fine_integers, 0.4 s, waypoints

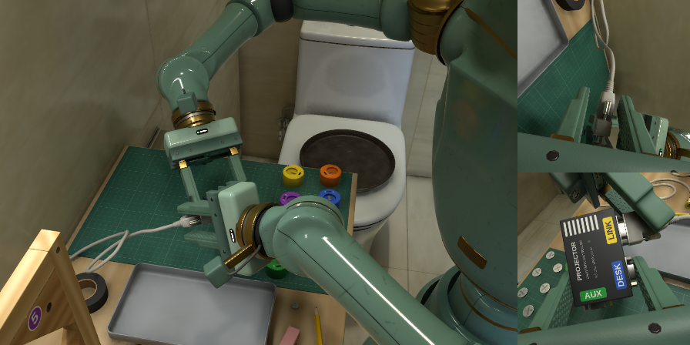R 499 -195 100, 7 86 -51, 100 -9 -1, 62. L 561 -159 118, 42 -79 -45, -3 -50 86, 32. Camera 710 353 678, -33 -67 -66, -89 45 0
49947,-19544,10045,-16726,-15310,-9449,6174,56054,-15889,11819,20526,2362,4698,3174

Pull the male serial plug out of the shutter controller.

49934,-19549,10087,-16705,-15305,-9474,5168,56115,-16095,11705,20506,2383,4732,3174
